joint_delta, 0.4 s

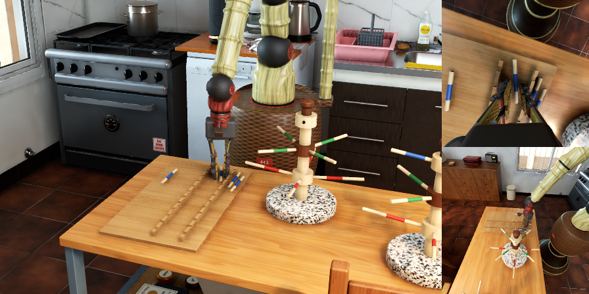R joints 12 8 44 101 0 27 155, 485 -97 30, 0 0 -100, -22 97 0, 20. Torso joints 177. Base. Camera 2093 287 795, -90 -21 -38, -23 97 0

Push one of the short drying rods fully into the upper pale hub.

R500502501499498500502490 B500500500
